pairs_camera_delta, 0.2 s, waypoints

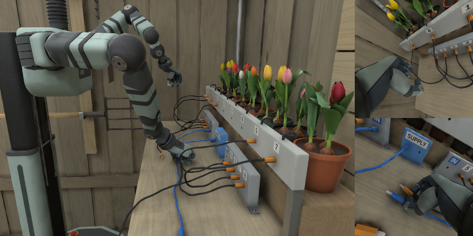R 23 164 928, 3 77 63, 100 0 -6, 9, tips 15 24 90, 15 54 91, 5 36 62, -9 34 56. L -12 -155 1225, 1 97 26, -73 18 -66, 12, tips 14 -22 90, 14 -57 91, 6 -37 63, -8 -34 55. Base. Camera 1198, -1 -97 -26

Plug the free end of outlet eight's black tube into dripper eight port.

R: position x=-1 y=+3 z=+1 rotation rx=-0.1 ry=-0.1 rz=+0.0 grip=-2 thumb thumb_x=+0 thumb_y=+0 thumb_z=+0 index index_x=+0 index_y=-5 index_z=+0 middle middle_x=+0 middle_y=+0 middle_z=+1 ring ring_x=+0 ring_y=+0 ring_z=+0 | L: position x=+0 y=+0 z=+0 grip=+1 thumb thumb_x=+0 thumb_y=+0 thumb_z=+0 index index_x=+0 index_y=-1 index_z=+0 middle middle_x=+0 middle_y=+0 middle_z=+0 ring ring_x=+0 ring_y=+0 ring_z=+0 | base forward=+0 left=+0 turn_left=+0.0
